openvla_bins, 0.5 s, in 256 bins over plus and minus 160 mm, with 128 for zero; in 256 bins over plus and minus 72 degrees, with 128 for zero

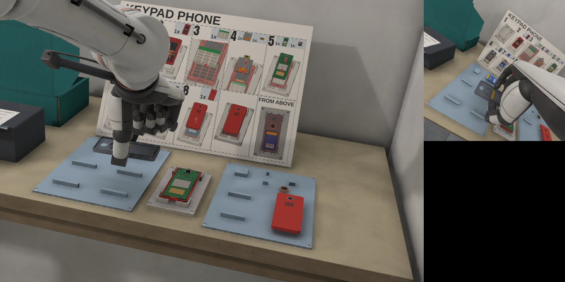R -147 17 916, -16 84 52, 16 -50 85, 24, tips 23 34 155, 24 96 157, 9 63 94, -14 59 84, -31 58 76. Base. Camera 486, 10 -90 -42

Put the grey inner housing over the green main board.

142 130 126 123 157 143 17 128 128 128 128 128 128 128 128 128 128 128 128 128 128 128 128 128 128
